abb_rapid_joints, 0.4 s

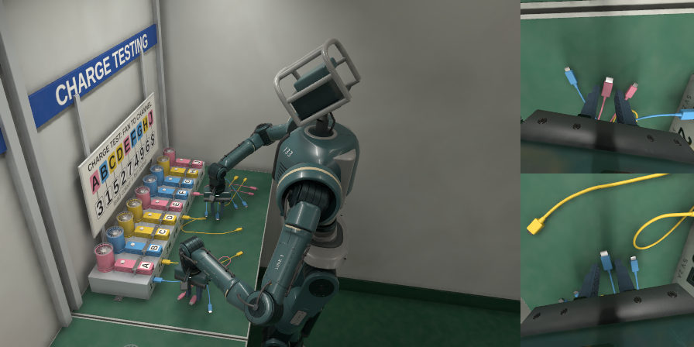R joints 50 45 -80 103 58 -79 -43, 395 -198 25, -1 -1 -100, 98 19 -1, 28. L joints 17 42 -37 107 43 -94 115, 377 250 25, 0 0 -100, 97 -24 0, 28. Torso joints 478. Base. Camera 116 1105 1068, 7 -84 -53, -99 -12 6
T_ROB_R: MoveAbsJ [49.7,45.1,-79.6,102.7,58.4,-78.9,-42.7], vmax, fine, tool0;
T_ROB_R: g_MoveTo 27.8;
T_ROB_L: MoveAbsJ [16.8,41.9,-37.0,107.0,43.5,-93.7,114.5], vmax, fine, tool0;
T_ROB_L: g_MoveTo 27.8;
Set_torso [478.1];
Set_base [0.0,0.0,0.0];

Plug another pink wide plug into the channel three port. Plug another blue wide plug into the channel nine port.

T_ROB_R: MoveAbsJ [48.5,44.2,-80.2,100.7,56.9,-77.2,-42.9], vmax, fine, tool0;
T_ROB_R: g_MoveTo 0.0;
T_ROB_L: MoveAbsJ [16.0,41.3,-37.6,105.1,42.3,-91.7,113.8], vmax, fine, tool0;
T_ROB_L: g_MoveTo 0.0;
Set_base [0.1,0.0,0.0];
